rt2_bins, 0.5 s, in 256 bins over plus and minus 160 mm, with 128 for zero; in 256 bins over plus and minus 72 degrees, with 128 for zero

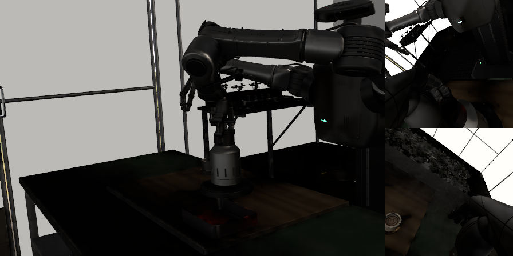R 558 -131 206, 0 0 -100, 100 0 0, 104, tips 9 -10 133, 25 112 135, 7 113 135, -11 113 131. L 634 179 153, 0 2 -100, 63 78 1, 44, tips 14 -21 134, 26 -81 136, 6 -81 135, -11 -45 63. Camera 1082 1141 351, -35 -92 -16, -93 36 -6

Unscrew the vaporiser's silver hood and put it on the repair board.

0 128 128 128 128 128 128 0 128 128 128 128 128 128 128 128 128 128 128 128 128 127 128 127 127 225 183 127 128 128 128 128 128 128 128 128 128 127 126
